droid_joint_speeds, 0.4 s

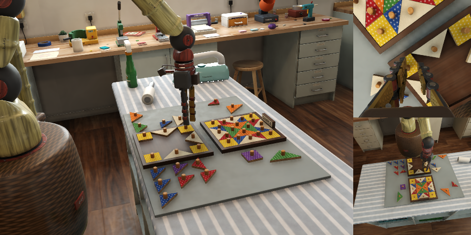R joints -35 17 32 92 -1 39 44, 490 320 72, 0 -1 -100, -13 -99 1, 23. Torso joints 247. Base. Camera 684 -797 597, -19 89 -42, 98 17 -7

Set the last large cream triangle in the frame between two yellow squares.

[-0.36, 0.13, -0.04, -0.15, 0.01, 0.06, -0.61, 0.83, 0.000, 0.000, 0.000, 0.000]
